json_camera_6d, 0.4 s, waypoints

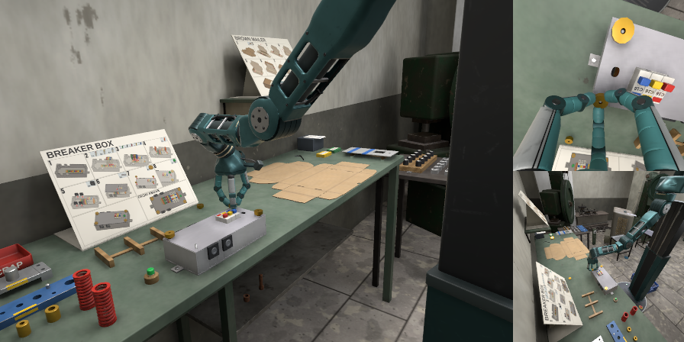R -69 94 1008, 6 96 27, -82 20 -54, 16, tips 0 -14 150, 17 10 151, -14 8 151. Base. Camera 433, -6 -96 -27
{"arm": {"position": [-0.069, 0.094, 1.008], "rotation": [0.569, 0.187, -0.800, -0.820, 0.197, -0.537], "gripper": 0.016, "thumb": [0.000, -0.014, 0.150], "index": [0.017, 0.010, 0.151], "middle": [-0.014, 0.008, 0.151]}, "base": [0.000, 0.000, 0.000]}

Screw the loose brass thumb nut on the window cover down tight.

{"arm": {"position": [-0.069, 0.094, 1.006], "rotation": [0.397, 0.226, -0.890, -0.916, 0.163, -0.367], "gripper": 0.019, "thumb": [0.000, 0.010, 0.136], "index": [-0.018, -0.013, 0.123], "middle": [0.019, -0.011, 0.122]}, "base": [0.000, 0.000, 0.000]}
